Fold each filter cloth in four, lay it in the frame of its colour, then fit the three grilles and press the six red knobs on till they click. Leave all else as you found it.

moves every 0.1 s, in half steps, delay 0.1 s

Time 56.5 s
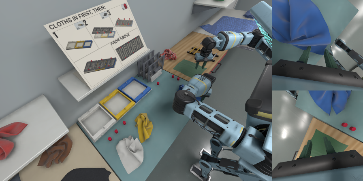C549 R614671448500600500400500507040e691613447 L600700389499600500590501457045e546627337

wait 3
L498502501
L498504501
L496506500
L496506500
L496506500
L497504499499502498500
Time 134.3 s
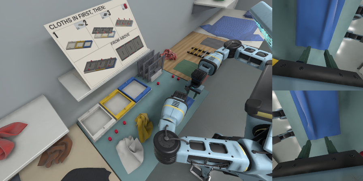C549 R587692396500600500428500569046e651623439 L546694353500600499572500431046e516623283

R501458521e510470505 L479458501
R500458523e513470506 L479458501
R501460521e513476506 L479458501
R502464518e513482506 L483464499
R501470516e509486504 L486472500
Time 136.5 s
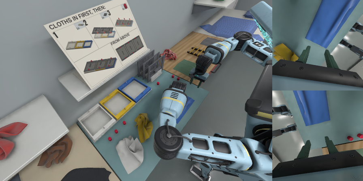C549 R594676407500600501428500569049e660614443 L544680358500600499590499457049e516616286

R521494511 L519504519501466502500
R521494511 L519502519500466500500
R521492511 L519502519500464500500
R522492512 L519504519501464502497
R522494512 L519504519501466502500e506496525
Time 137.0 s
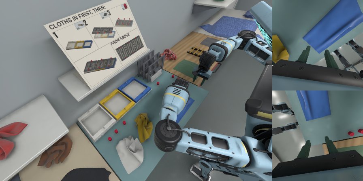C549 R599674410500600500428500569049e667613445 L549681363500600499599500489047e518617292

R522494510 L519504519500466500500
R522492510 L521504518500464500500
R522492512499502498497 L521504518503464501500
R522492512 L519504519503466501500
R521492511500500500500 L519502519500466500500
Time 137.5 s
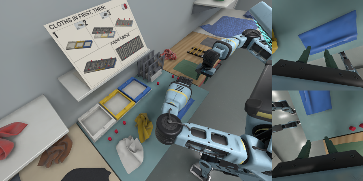C549 R606671413500600500429501570046e676612446 L555682369500600500597500526046e520617300

R521494511 L519502519500466500500
R522494512 L519504519500464500500
R522494512e526492500 L519504519500464500500e510498524
R521494511 L519504519501466502500
R520494509 L519502519501468502500
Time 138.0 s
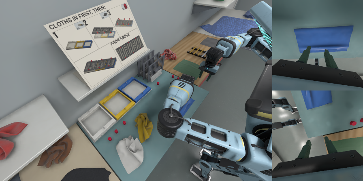C549 R611670416500600500428500570046e682612447 L560682374500600500584500554046e522618306

R520494509 L518504514500470500500
R514494508 L512502511500476500500
R510496505 L508502509500484500500
L505500504500492500500
R501500502 L503500501
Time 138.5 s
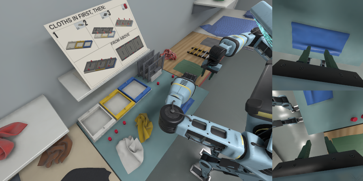C549 R616668418500600500428500570046e687611447 L564683377500600500570500571046e524619311

hold
L501500502502500499500
hold
hold
L499502498
L500504500
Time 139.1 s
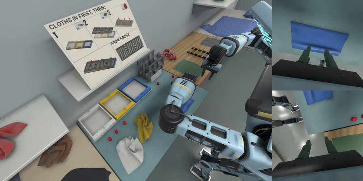C549 R615668418500600500428500570046e687611447 L564683377500600501570500571046e524619311

L499508503498498501500
L499514503
L502524503500498500500
L500532504
L501536506500496500500
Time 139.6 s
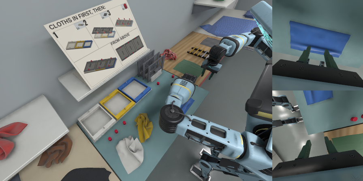C549 R616668418500600500428500570046e687611447 L564687378500600500569500572046e525622312

L501538506
L500534504e504512507
L501528502
L501524502501498502500
L500522500
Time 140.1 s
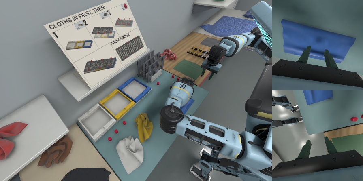C549 R615669418500600500428500570046e687611447 L564696379500600500568500574046e526625313

L500520500500500500500
L500518500
L500514500
L500510500
L500506500
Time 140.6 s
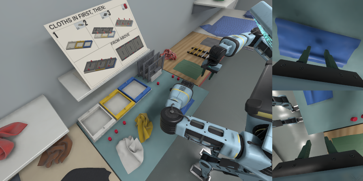C549 R615668418500600500428500570046e687611447 L564701379499600500567501574046e527628314

hold
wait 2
L500500500
L500504500
L500506500
L500506500
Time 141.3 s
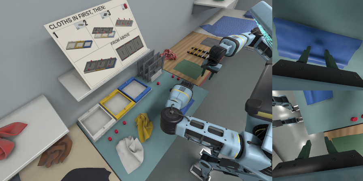C549 R615668418500600500428500570046e687611447 L564702379499600500567500574046e527629314

L500504500
L500504500
L500506500
L500506500
L500506500500500500497
hold
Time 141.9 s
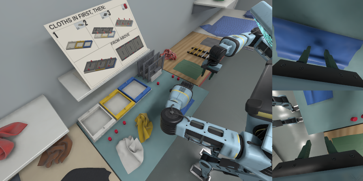C549 R616668418500600500428500570046e687611447 L564703379500600500567500574046e527630314

L500506500498500501490
hold
L499504498498500501510
hold
hold
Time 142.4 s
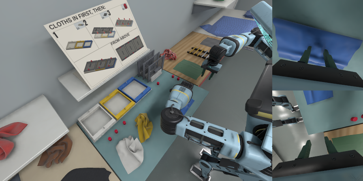C549 R616668418500600500428500570046e687611447 L564703379499600500567500574045e527630314

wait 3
L499506498500500500492
hold
L499504498
hold
L499506498498500501492
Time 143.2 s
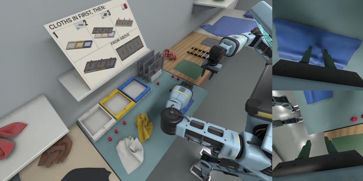C549 R616668418500600500428500570046e687611447 L564703379500600501567500574037e527630313

hold
hold
hold
L499506498500500500492
hold
hold
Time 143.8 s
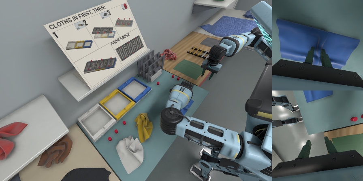C549 R616668418500600500428500570046e687611447 L564703379500600501567500574022e527630313

hold
L499506498498500501493
hold
hold
hold
L499504498497500499493
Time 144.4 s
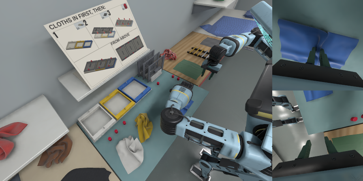C549 R616668418500600500428500570046e687611447 L564703379499600501567500574015e527630313

hold
L500506500500500500500
hold
L499506498500500500495
L499506498498500501495
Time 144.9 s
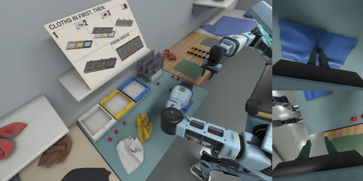C549 R616668418500600500428500570046e687611447 L564703379500600500567500574010e527630314

hold
hold
R500500500
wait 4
L499502498500500500500
hold
L499496498
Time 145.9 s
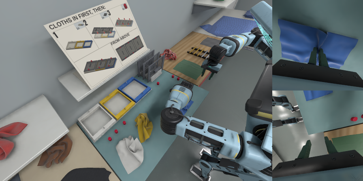C549 R616668418500600500428500570046e687611447 L564703379500600500567500574008e527630314

L499486498
L500472500
L500464500
L500460500
L500456500
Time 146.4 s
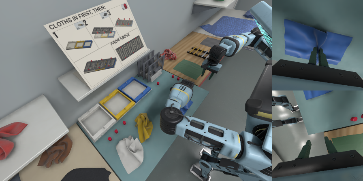C549 R616668418500600500428500570046e687611447 L564698379500600500567500574008e526627313

L500454500
L500456500
L500456500e497472499
L500456500e499470498
L502456499e499474498
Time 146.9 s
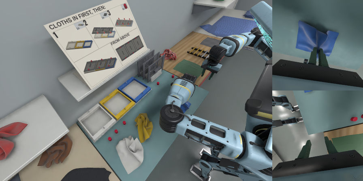C549 R616668418500600500428500570046e687611447 L564686379500600500567500574008e525621313

L500456500
L499460498
L498456501500502500500
L497462499500506500500
L495470496499512498500
